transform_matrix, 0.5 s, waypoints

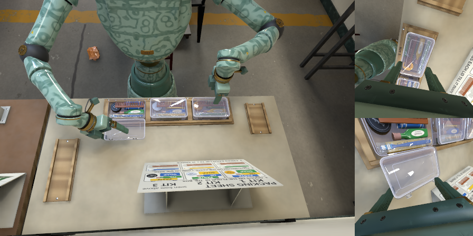R 528 -135 65, 1 53 -85, 0 85 53, 104. L 394 282 132, 0 0 -100, 100 0 0, 60. Base. Camera 871 47 883, -44 8 -89, 6 100 6
right matrix: -1.000 0.003 0.008 0.528 0.007 0.848 0.530 -0.135 -0.006 0.530 -0.848 0.065; gripper: 0.104
left matrix: -0.001 1.000 0.001 0.394 1.000 0.001 0.001 0.282 0.001 0.001 -1.000 0.132; gripper: 0.060
base: 0.000 0.000 0.000

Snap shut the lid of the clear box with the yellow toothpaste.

right matrix: -1.000 0.002 0.012 0.496 0.009 0.848 0.530 -0.135 -0.009 0.530 -0.848 0.124
